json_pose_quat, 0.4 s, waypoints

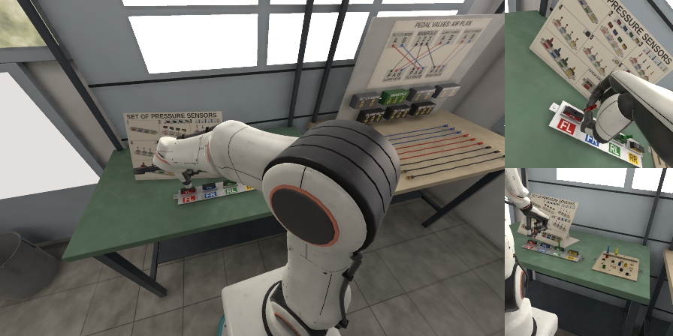R 566 230 931, 1 0 -100, 100 -10 1, 0, tips 25 53 154, 27 78 156, 9 64 89, -14 60 80, -31 59 72. Base. Camera 19 133 1492, 68 -21 -70, -30 -95 0
{"arm": {"position": [0.566, 0.230, 0.931], "rotation": [0.002, 0.740, 0.672, 0.002], "gripper": 0.000, "thumb": [0.025, 0.053, 0.154], "index": [0.027, 0.078, 0.156], "middle": [0.009, 0.064, 0.089], "ring": [-0.014, 0.060, 0.080], "little": [-0.031, 0.059, 0.072]}, "base": [0.000, 0.000, 0.000]}

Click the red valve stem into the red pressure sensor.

{"arm": {"position": [0.563, 0.249, 0.921], "rotation": [0.000, 0.728, 0.686, 0.005], "thumb": [0.025, 0.060, 0.150], "index": [0.028, 0.070, 0.152], "middle": [0.009, 0.063, 0.089], "ring": [-0.014, 0.060, 0.079], "little": [-0.030, 0.059, 0.073]}}
